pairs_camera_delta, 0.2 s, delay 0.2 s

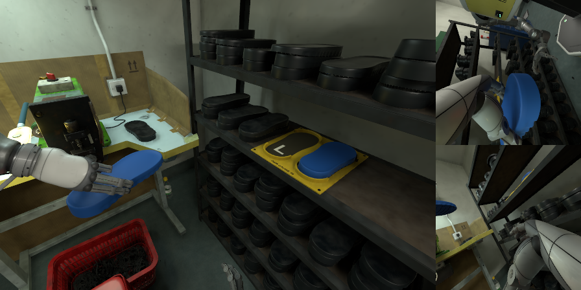R -23 415 567, -68 -20 71, 60 -70 39, 104, tips 7 -22 127, 25 123 129, 6 124 129, -12 124 125. L -267 92 491, 28 26 92, -93 -15 32, 85, tips 10 0 135, 27 -100 137, 8 -103 137, -12 -47 60. Base. Head 0 32. Camera 1279, 0 -85 -53

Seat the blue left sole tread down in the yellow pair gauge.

R: thumb thumb_x=+0 thumb_y=-1 thumb_z=+0 middle middle_x=+0 middle_y=+0 middle_z=+0 | L: position x=+0 y=+0 z=-1 rotation rx=+0.1 ry=+0.0 rz=+0.0 grip=-15 thumb thumb_x=-6 thumb_y=-37 thumb_z=-1 index index_x=-2 index_y=+17 index_z=+1 middle middle_x=-1 middle_y=+24 middle_z=-2 ring ring_x=+0 ring_y=+1 ring_z=+0 | base forward=+0 left=+0 turn_left=-12.2
